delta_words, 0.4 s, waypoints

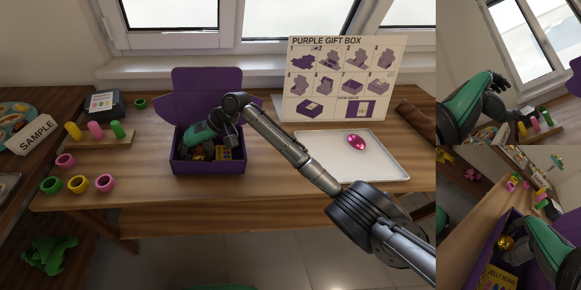R -56 464 352, 1 100 1, -100 1 -2, 39, tips 16 20 124, 24 74 125, 7 75 125, -10 43 56, -22 42 51. L -429 238 221, 25 52 81, 5 83 -55, 55, tips 15 -12 124, 21 -82 126, 4 -82 126, -13 -83 121, -27 -85 109. Base. Head -3 40. Camera 501, 1 75 66, 100 -1 0

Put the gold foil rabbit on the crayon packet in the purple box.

R down 7 tipaway 0 open 2t500498500i500501500m500502500r500500500l501499501 L right 0 open 1t500501501i500500500m500500500r500500500l500500500 B500500500
